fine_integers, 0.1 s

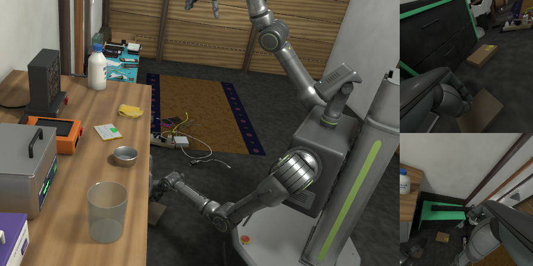R 672 -23 1095, 0 0 -100, 100 0 0, 114, tips 18 -13 147, 25 124 148, 5 125 149, -15 125 145, -33 123 122. L 707 76 129, -1 -15 -99, -100 8 0, 0, tips 18 -46 148, 25 -64 150, 5 -64 149, -15 -66 145, -33 -65 130. Camera -11 1275 1365, 36 -79 -50, -85 -49 17
67188,-2339,109504,-22220,-22199,43,11420,1774,-1268,14697,2509,12410,14842,469,12466,14913,-1493,12510,14472,-3344,12296,12238,70670,7591,12921,20504,-22258,1624,23,1791,-4618,14849,2454,-6392,14982,511,-6449,14933,-1482,-6594,14492,-3290,-6499,13024

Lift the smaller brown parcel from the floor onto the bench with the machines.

67192,-2341,109498,-22223,-22201,52,11420,1774,-1264,14699,2510,12407,14843,469,12464,14914,-1494,12507,14473,-3344,12294,12240,70697,7593,12706,20551,-22211,1624,1514,1792,-3785,14840,2454,-7330,14976,511,-7348,14931,-1482,-7436,14491,-3289,-7456,12974
